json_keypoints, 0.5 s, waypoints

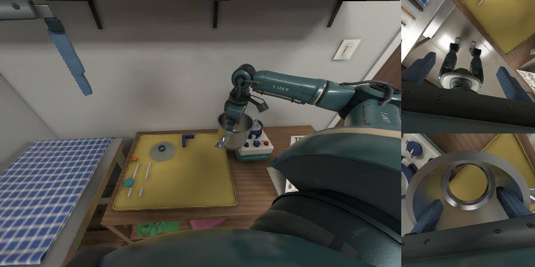R 392 -414 1044, 0 0 -100, -47 88 0, 96. L 351 33 1337, 0 0 -100, 0 -100 0, 110. Base. Head -35 42. Camera 98 -48 1422, 61 -43 -67, -57 -82 0
{"right": {"points": [391.7, -414.0, 1163.7, 418.9, -465.3, 1043.7, 364.4, -362.6, 1043.8]}, "left": {"points": [351.4, 33.4, 1456.9, 351.5, -31.7, 1337.0, 351.3, 98.3, 1336.9]}, "base": [0.0, 0.0, 0.000], "head": [-0.609, 0.733]}

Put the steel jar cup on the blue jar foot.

{"right": {"points": [406.5, -471.8, 1181.9, 464.7, -502.4, 1062.3, 349.6, -441.9, 1061.6]}, "left": {"points": [351.2, 33.4, 1457.1, 351.3, -31.7, 1337.2, 351.1, 98.3, 1337.0]}, "base": [0.1, 0.1, 0.000]}
